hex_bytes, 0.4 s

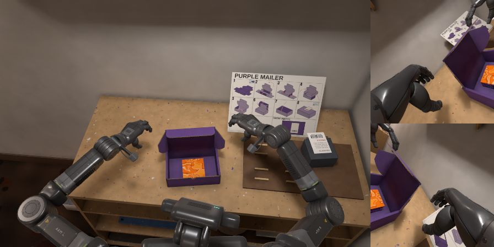R 170 1045 800, -26 91 33, -56 -42 72, 63, tips 15 8 125, 21 86 125, 4 85 125, -13 86 122, -27 85 110. L -224 1046 781, 22 91 36, -49 42 -77, 62, tips 15 -8 124, 21 -85 125, 4 -85 125, -12 -86 122, -27 -88 109. Base. Camera 1241, -4 77 63, 100 5 0

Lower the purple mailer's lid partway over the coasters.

8B09018BA80080080058B8008008008008008008008008008008008008008008008976FD8B88008008005B1800800800800800800800800800800800800800800800800800800
